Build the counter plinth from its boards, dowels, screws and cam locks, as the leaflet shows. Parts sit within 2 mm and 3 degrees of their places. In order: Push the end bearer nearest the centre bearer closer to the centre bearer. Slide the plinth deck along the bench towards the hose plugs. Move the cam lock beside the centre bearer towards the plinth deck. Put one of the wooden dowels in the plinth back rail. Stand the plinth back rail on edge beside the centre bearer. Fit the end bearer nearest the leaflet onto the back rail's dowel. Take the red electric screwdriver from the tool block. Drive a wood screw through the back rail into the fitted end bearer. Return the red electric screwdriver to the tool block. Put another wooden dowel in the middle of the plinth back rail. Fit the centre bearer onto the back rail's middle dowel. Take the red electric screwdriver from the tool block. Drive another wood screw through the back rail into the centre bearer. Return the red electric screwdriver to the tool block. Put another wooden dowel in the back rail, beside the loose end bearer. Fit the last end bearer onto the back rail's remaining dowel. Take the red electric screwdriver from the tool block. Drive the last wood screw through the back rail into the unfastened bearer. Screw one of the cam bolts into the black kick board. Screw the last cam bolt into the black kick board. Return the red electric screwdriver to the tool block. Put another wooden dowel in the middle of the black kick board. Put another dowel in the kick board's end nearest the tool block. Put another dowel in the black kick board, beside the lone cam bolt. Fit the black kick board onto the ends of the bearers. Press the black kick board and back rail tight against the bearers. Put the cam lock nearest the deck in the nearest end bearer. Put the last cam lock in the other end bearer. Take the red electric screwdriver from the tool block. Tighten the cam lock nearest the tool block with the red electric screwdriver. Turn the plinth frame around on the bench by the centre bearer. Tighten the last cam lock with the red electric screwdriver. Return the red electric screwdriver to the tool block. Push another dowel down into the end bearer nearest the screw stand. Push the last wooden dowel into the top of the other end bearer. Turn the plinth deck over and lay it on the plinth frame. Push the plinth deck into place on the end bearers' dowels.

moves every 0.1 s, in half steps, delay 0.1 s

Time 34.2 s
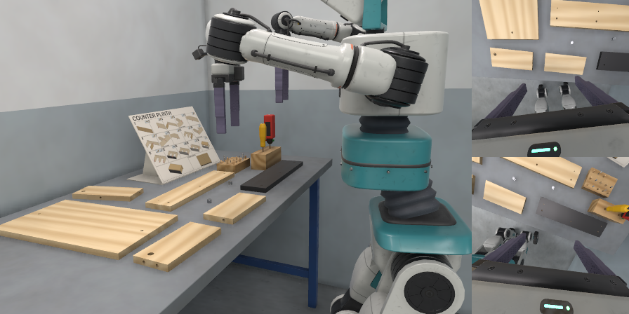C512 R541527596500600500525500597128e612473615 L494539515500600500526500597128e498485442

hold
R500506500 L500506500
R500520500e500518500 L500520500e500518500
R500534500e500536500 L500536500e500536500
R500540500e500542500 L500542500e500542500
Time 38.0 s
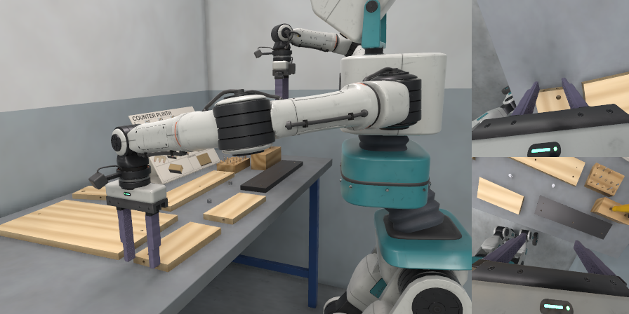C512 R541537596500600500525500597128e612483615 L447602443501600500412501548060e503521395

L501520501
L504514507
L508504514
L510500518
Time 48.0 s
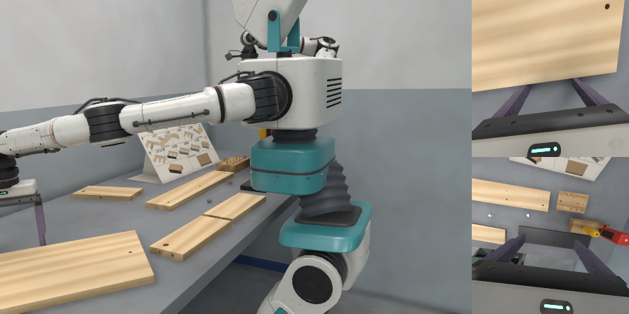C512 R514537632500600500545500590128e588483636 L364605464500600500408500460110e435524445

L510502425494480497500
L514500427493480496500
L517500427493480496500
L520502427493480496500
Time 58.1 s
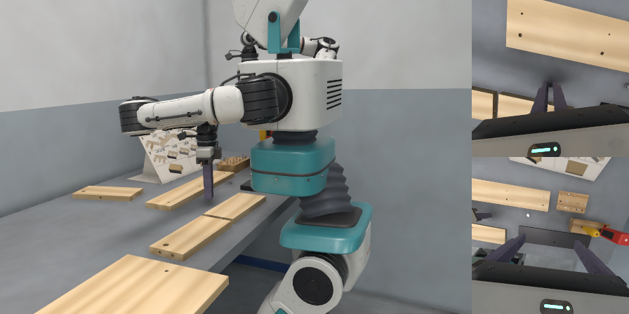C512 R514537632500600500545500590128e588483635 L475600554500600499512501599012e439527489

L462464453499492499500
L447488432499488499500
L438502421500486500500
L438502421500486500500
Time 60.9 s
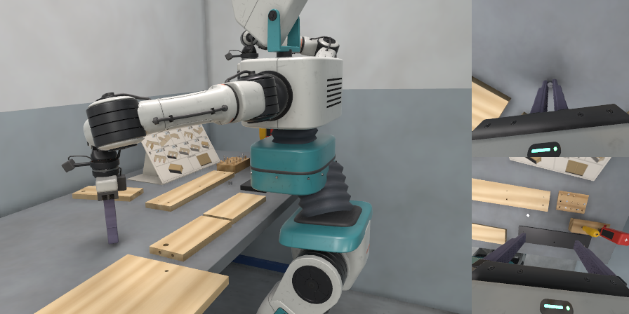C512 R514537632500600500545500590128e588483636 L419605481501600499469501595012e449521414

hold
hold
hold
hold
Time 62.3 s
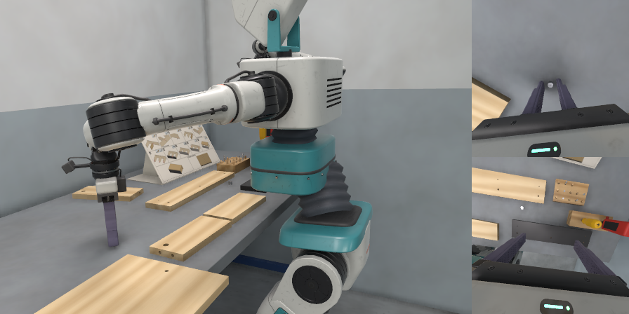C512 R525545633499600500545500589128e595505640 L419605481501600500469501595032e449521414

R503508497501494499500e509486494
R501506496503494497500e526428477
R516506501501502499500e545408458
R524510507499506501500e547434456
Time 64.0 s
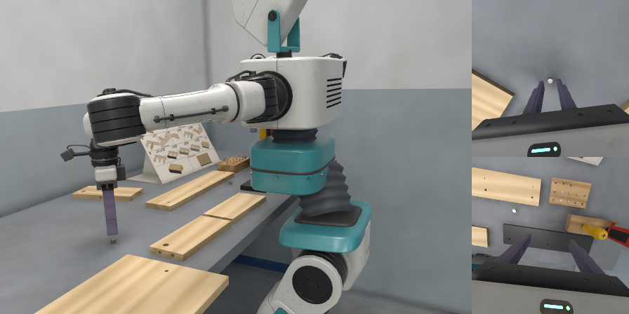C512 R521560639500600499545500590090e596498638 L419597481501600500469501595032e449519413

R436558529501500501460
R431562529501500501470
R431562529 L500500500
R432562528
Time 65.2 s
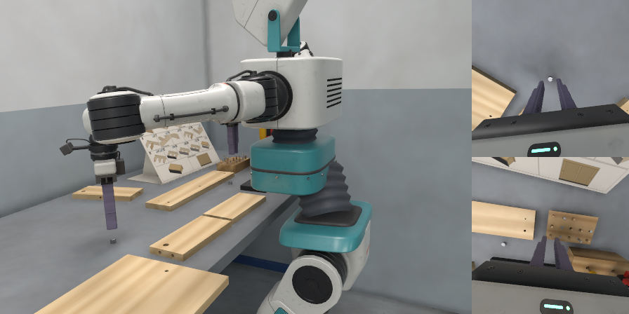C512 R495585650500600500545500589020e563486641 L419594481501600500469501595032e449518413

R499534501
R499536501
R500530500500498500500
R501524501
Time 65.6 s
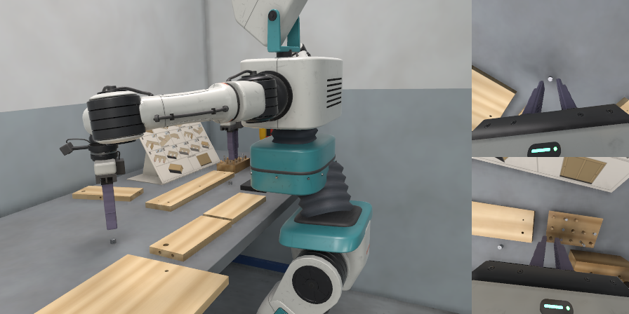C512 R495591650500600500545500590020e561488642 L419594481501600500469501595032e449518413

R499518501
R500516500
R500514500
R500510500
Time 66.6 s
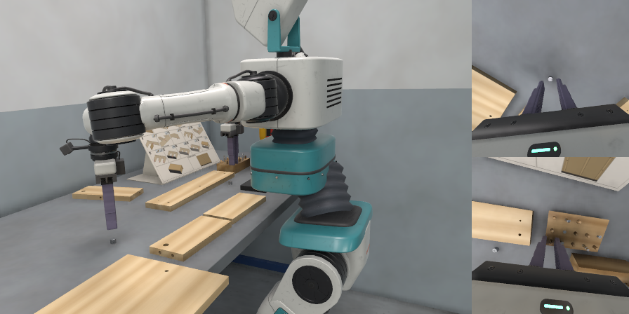C512 R495596650500600500544500590020e559490642 L419594481501600500469501595032e449518413

hold
hold
hold
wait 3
R500486500
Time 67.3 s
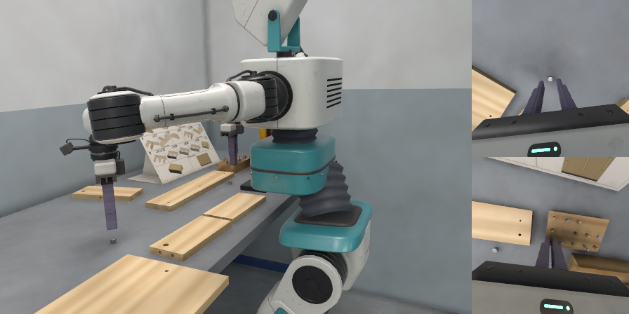C512 R495596650500600500544500590006e559490642 L419594481501600500469501595032e449518413

R500474500
R500462500
R504456499
R514448492
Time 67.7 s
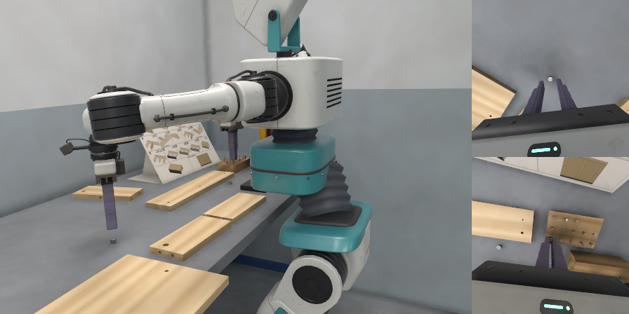C512 R496589650500600500544500590006e562487641 L419594481501600500469501595032e449518413

R531444483
R552454473
R569466462
R578472456
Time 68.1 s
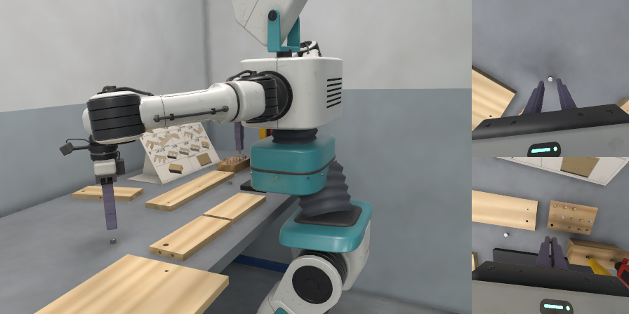C512 R506578644499600500544500590006e578487640 L419594481501600500469501595032e449518413

R577474458e596576498
R558482468e571588500
R541490479e540562497
R531492483e525518492
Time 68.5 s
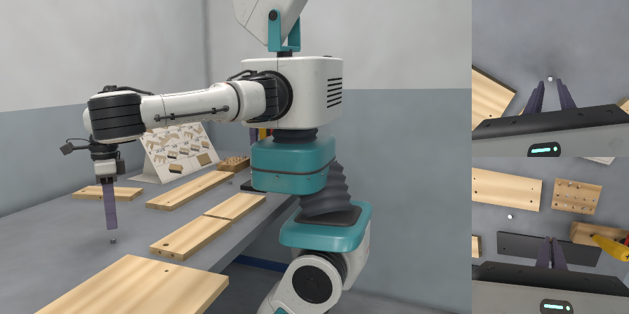C512 R519574637499600500544500590006e594503640 L419594481501600500469501595032e449518413

R530490485e524480485
R530490485e524456479
R524492487e518464482
Re510482490
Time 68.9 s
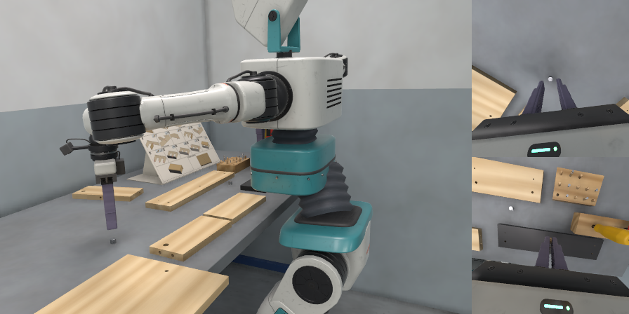C512 R525572634500600501544499590006e599497636 L419594481501600500469501595032e449518413

hold
R500500500
hold
R500502500
R497506500e497514506
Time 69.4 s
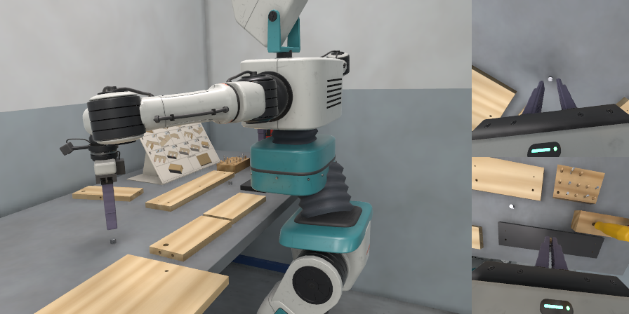C512 R525572634500600500544500590006e600496635 L419594481501600500469501595032e449518413

R494516500e494532511
R489526500497502500500e489554517
R483534497e483572520
R476538493e474580520
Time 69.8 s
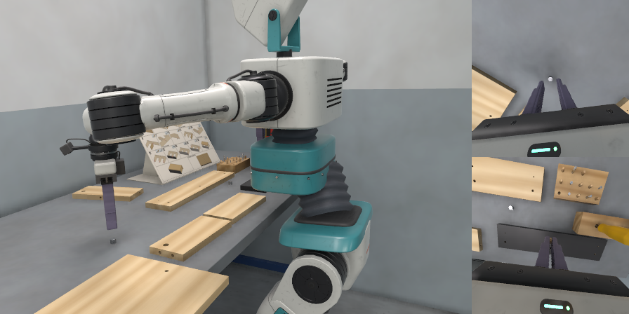C512 R523577634500600499545501589006e597507639 L419594481501600500469501595032e449518413

R470540487e467586518
R466540483e462590513
R463536483503498500500e456580510
R463530483e455566505
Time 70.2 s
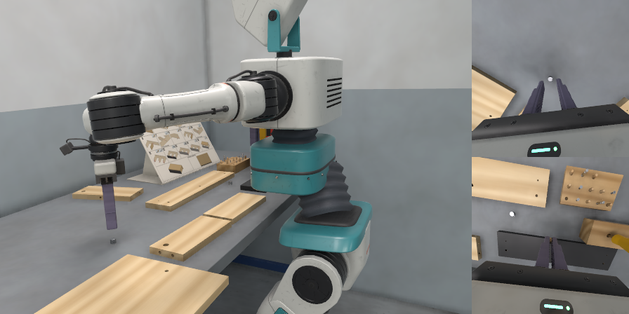C512 R517585631500600499545501589006e592522641 L419594481501600500469501595032e449518413

R468522484e462556501
R477516486
R489508491501500501500
hold
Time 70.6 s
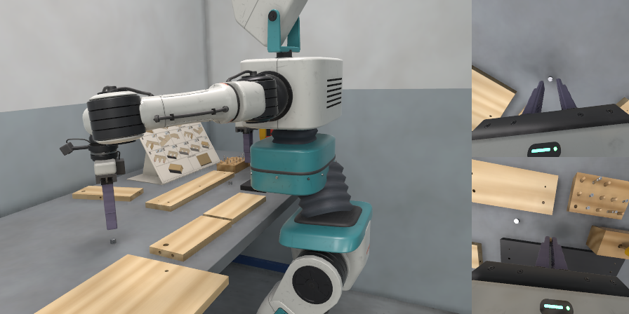C512 R510590627500600500544500590006e583535642 L419594481501600500469501595032e449518413

R500500500
R500500500
hold
R492500489500502500500
R465502459500508500500e448536501
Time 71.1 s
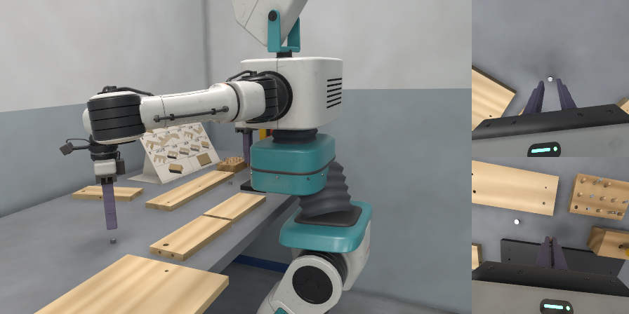C512 R510590627500600500544500590006e583535642 L419594481501600500469501595032e449518413

R439502430500514500500e411542501
R431500419500514500500e397528501
R431500416500514500500e395510500
R432502418499516501500e395496494
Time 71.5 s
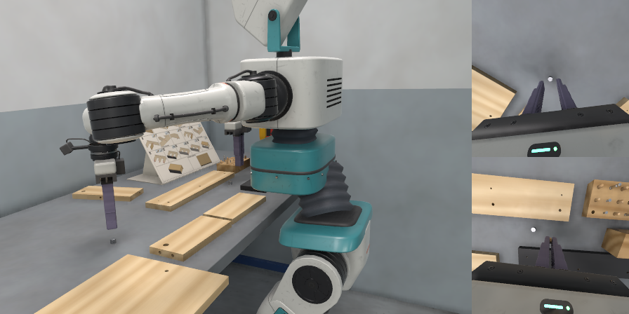C512 R499590614500600501551499586006e566542642 L419594481501600499469501595032e449518413

R432502418499516501500e401488491
R432502418499516501500e401480485
R432502418499516501500e401472480
R432500418499514501500e404474471
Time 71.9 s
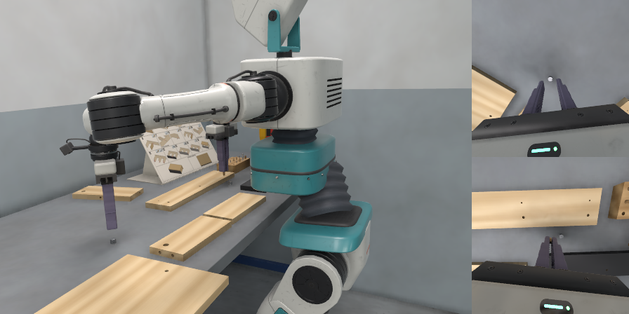C512 R483590594501600501563499578006e537538638 L419594481501600499469501595032e449518413

R434500419499514501500e408480461
R434502419499516501500e413490452
R432502418499516501500e417500442
R431502419499516501500
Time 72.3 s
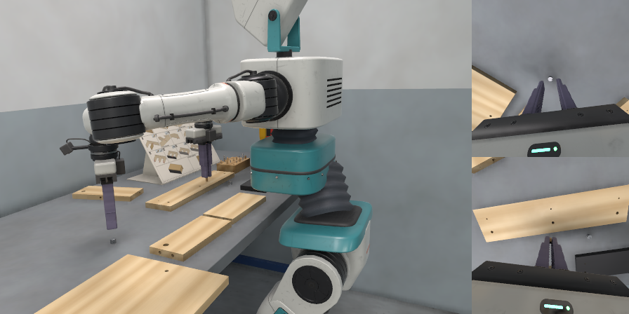C512 R468591575501600501571499570006e517535627 L419594481501600499469501595032e449518413

R431502419499514501500
R431502419500514503500
R432500418500516503500
R432500418499516501500
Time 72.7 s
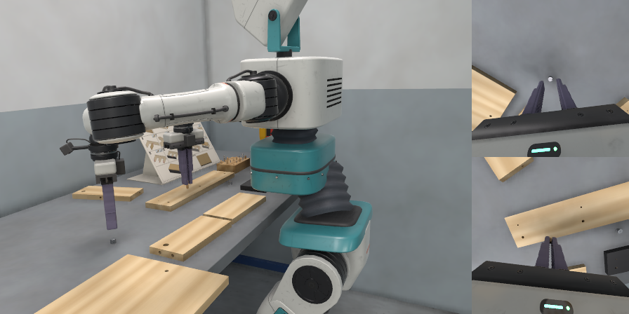C512 R453591557501600500579499561006e501534609 L419594481501600499469501595032e449518413

R441502429499512501500
R465500462500506503500
R490500490
hold
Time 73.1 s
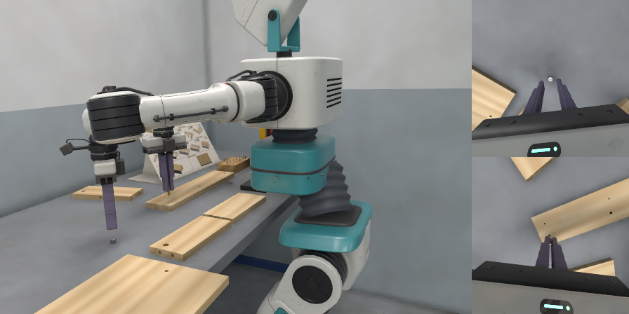C512 R444591545501600501583499555006e495533598 L419594481501600500469501595032e449518413

hold
hold
R497512500
R497524500
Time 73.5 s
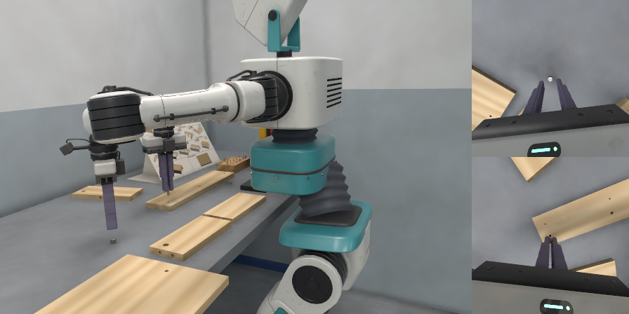C512 R444591545500600500583500555006e495534599 L419594481501600500469501595032e449518413

R499524499
R500514500
R500506500
hold
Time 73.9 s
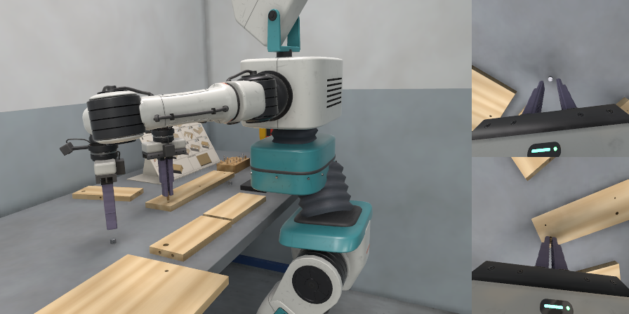C512 R443595545500600500583500555006e495535598 L419594481501600500469501595032e449518413

R500502500
hold
hold
hold
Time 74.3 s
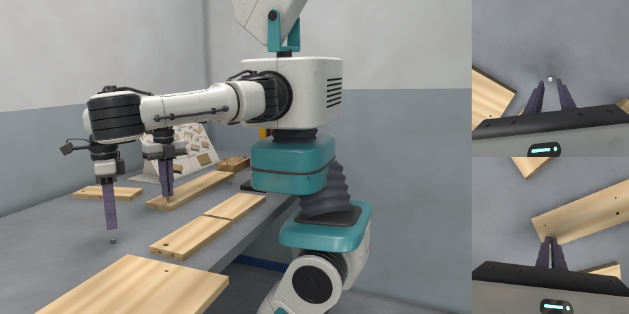C512 R443596545500600500583500555006e496535598 L419594481501600500469501595032e449518413

R501504501499502501500
R501508501
R499510501
R499510501
R500506500
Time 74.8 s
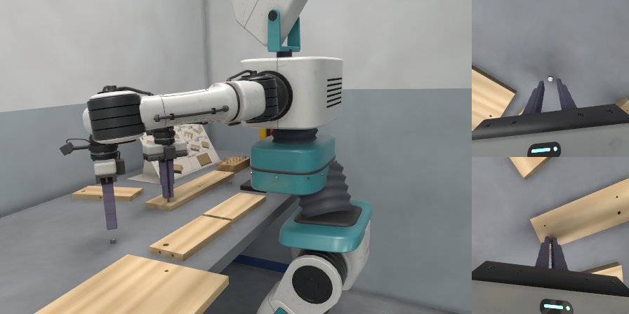C512 R443597545500600500584500555006e496536599 L419594481501600500469501595032e449518413

hold
hold
R500508500
R500512500
R500514500
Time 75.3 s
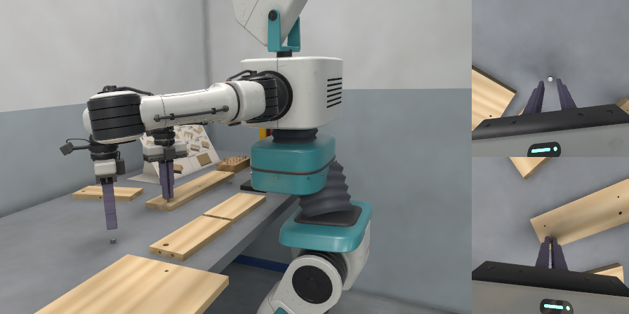C512 R443598545500600500584501555006e496536599 L419594481501600500469501595032e449518413

R500516500
R500518500
R500518500
R500512500
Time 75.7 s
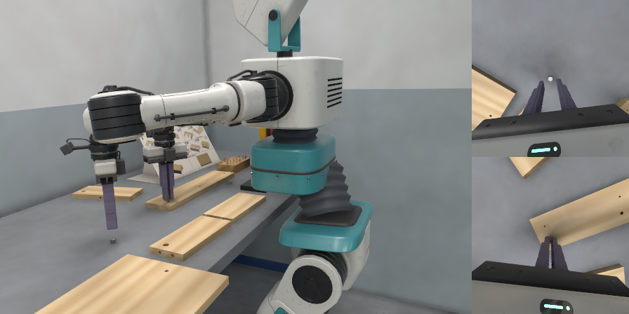C512 R443599545500600500584501555006e496537599 L419594481501600500469501595032e449518413

R500506500500500500514
hold
R500504500
hold
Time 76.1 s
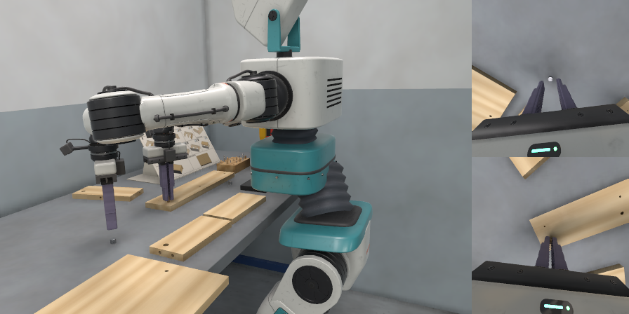C512 R443599545500600500584501555006e496537599 L419594481501600500469501595032e449518413

R500498500
R500486500
R499474501
R500468500
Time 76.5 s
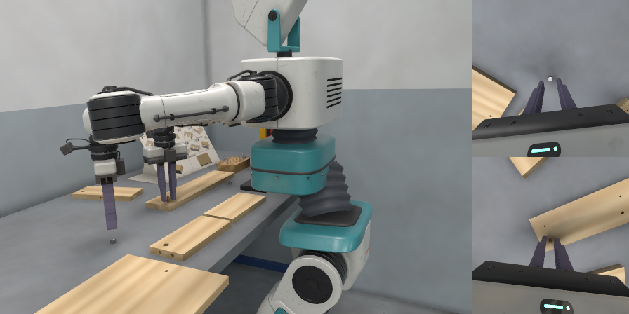C512 R443598545499600500584501555020e496536599 L419594481501600500469501595032e449518413

R500470500
R500482500
hold
hold
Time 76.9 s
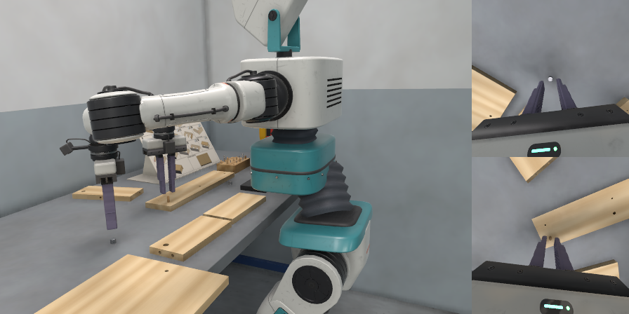C512 R443593545499600500584501555020e496534599 L419594481501600500469501595032e449518413

R500500500
R500496500
R503474506500504500500
R506452514500508500540
R513460535500524500540e511476534
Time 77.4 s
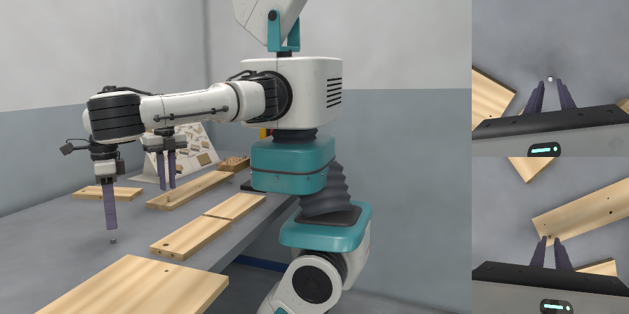C512 R444587547499600500585501552020e496531601 L419594481501600500469501595032e449518413

R522482557500540500540e524484552
R529498572499548499540
R529504578499552499540
R531506579500554497540
